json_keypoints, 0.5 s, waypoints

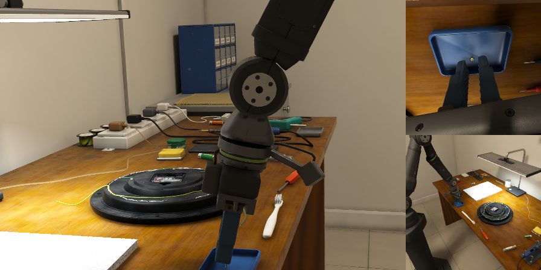R 260 396 30, 12 19 -97, -85 52 0, 16. Camera -368 753 326, 87 -46 -19, -48 -88 -5
{"arm": {"points": [245.3, 373.5, 147.3, 274.8, 387.0, 30.4, 244.3, 405.6, 30.3]}}

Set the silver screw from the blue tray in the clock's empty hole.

{"arm": {"points": [245.1, 374.6, 138.9, 274.7, 388.1, 22.1, 244.1, 406.6, 21.9]}}
